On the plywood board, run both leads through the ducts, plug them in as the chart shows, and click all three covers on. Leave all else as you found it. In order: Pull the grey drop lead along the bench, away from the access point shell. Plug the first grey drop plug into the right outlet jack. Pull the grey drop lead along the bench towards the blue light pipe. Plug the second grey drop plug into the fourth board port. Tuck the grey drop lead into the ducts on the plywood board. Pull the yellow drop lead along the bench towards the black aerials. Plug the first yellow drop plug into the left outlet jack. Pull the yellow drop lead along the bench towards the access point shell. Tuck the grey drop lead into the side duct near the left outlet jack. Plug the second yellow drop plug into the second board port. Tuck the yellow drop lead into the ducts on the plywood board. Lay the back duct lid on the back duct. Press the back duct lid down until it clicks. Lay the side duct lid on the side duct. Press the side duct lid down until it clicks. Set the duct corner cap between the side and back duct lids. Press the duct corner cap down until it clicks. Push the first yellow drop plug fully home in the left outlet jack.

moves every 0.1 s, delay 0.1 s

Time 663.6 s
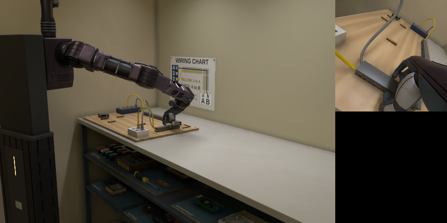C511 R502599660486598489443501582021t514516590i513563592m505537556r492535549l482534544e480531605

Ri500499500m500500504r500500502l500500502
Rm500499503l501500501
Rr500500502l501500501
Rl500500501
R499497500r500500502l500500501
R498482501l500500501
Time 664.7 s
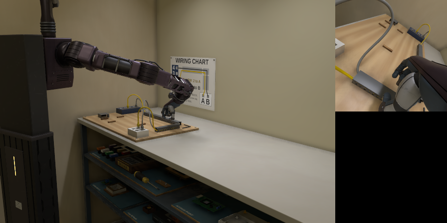C511 R501590660486598489443502582021t514516590i514563591m505536562r492534555l482533550e480527601

hold
Rt500500501
Rt510506503i500507503m500500505r500500501
Rt531521501i501527506m499509526r500500514l501499506
Rt541539491i502542500m498545543r497523541l497506526
Rt533551478i507546488m498582525r494566539l489538537
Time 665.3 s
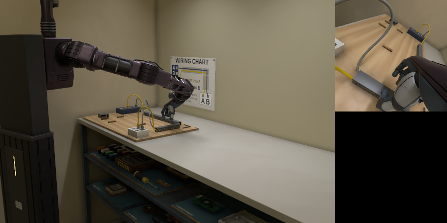C511 R501590660486598489443501582021t519518592i513567593m505536565r492534556l482533550e480527602

Rt508553470i507529487m500583497r494583514l481563520
Rt493537477i507515490m500552480r497564490l486560499
Rt490520486i503504497m501511493l496533488
Rt494504498i499492508m500494504r500508493l500510493
Rt496489508i493468521m499463516r500484509l501496503
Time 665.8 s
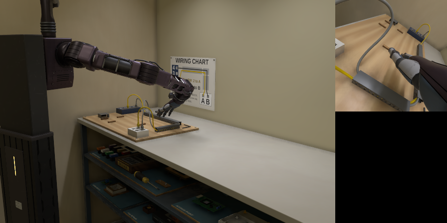C511 R501590660486598489443501582026t554583564i521618584m504626589r486614589l465594580e480527602

Rt490475513i492442523m500428500r503441511l505469511
Rt480465508i495434512m501424471r506420483l513440495
Rt473463498i499454502m502450459r505437461l514443472
Rt479473496i501479498m501483471r504473460l505465466
Rt487485495i500495499l504491478
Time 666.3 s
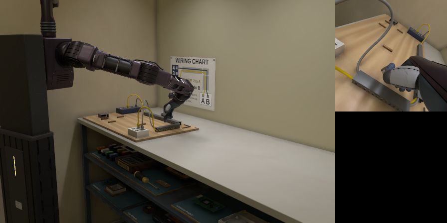C511 R501590660486598489443501582000t531553573i514549607m504540575r491538577l477541575e480527602

Rt495495498i500497499m500499495r500500493l503500493
R499499500501501500500t497498498i500497499r500500497l502500496
R500500500505504500500t498498499i501496499l501501497
R500500499508507500500
R500500498510509501500
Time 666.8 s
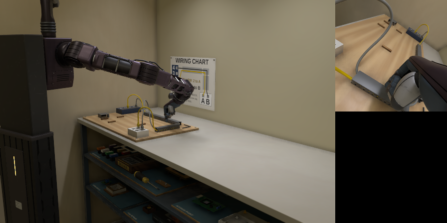C511 R501590660486599490444500583000t519538569i514542605m505536562r492534556l481532552e480527600

R499502499511508501500
R499507500509507500500
R499512500505505500500
R499508500502502500500
R499503500
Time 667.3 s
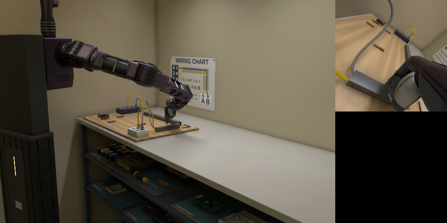C511 R502593660485598509457485589000t517537568i515540605m505536562r492534556l481533551e479528594

hold
hold
R499501500
R499503500
R499504501
R499504501
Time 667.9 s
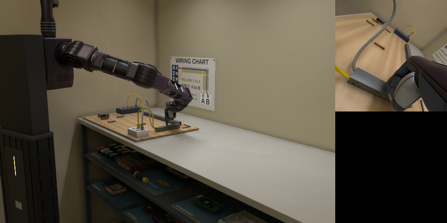C511 R502595660485598510457485589000t517537568i515540605m505536562r492534556l481533551e478529594

R499506500500500500500
R499508500i499501500
R499510499
R499512499
R500514499i500501500
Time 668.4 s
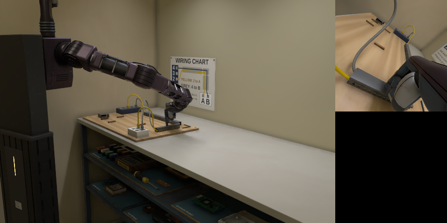C511 R502595660485598511457484589000t517537568i515539604m505536562r492534556l481533551e478530595

R500516499i500501500
R500518499
R500520498
R502502501500500500500i499503501
hold
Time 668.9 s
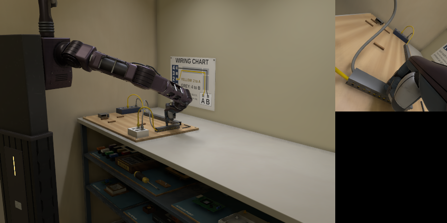C511 R502596661484598512457483589000t517536568i515537603m505536562r492534556l481533551e478531596

R502502502500500500500i499503501
hold
Ri499504501
hold
R499498502499500500500
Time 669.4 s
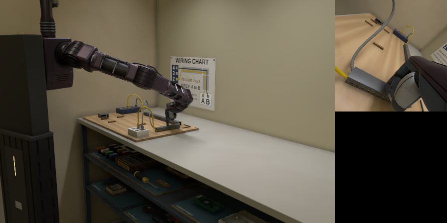C511 R502595661484598512457482589000t517536568i515538604m505536562r492534556l481533551e478530595

R501480505497499501500i498507502
R502465507496498502500i499504501
R500473505497498501500i500502501
R499489502
hold
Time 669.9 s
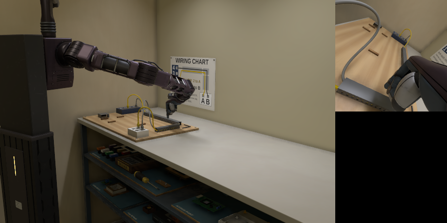C511 R503586663482598507456486588000t517537568i515540604m505536562r492534556l481533551e479527596

Ri499500500
hold
Rt500500508i499508502
Rt498492526i498525504
Rt496470536i498540501
Rt496455527i500540497l501500500
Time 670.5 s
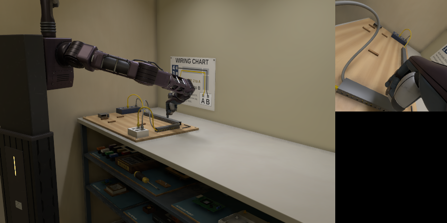C511 R503586663482598507456486588000t517537572i514544606m505536562r492534556l481533551e480527596

Rt497463512i500527496
Rt499478500
Rt500491498i500506498
hold
R497498505t500506500i500495501
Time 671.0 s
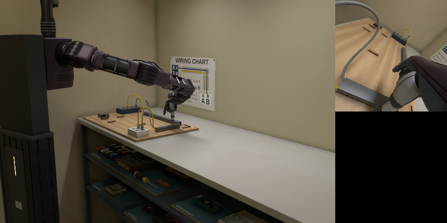C511 R503586663482598507456486588058t513492604i513588604m505536562r492534556l482533551e480527596

R491493523498499501500t500510503i500489503l500500499
R485488541496497502500t501529503i501470503m501500498r500500498l500500498
R481487550495497502500t500511502i500489502m501500500r500500499l500500499e504501538
R478488549495498502500t501527498i502474498m500500498r500500498l500500498e503499538
R472490545496498502500t499488498i499513498m500500501r500500501l500500501e500501532
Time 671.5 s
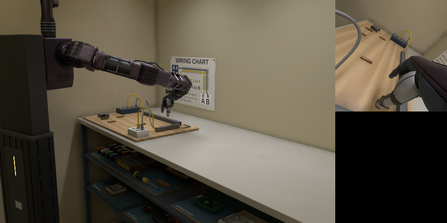C511 R498582677479598502453489588028t513511607i513566608m505536561r492534554l482533549e481527606

R465493541497497501500t500509498i500491498m500500499r499500500l501500500e499502528
R460496536497498501500t500483498i499518498m500500502r500500502l500500501e498502522
R457498534497498502500t500487498i500513498r500500501e497502522
R456498534497498502500l500500501
R456498533497498501500
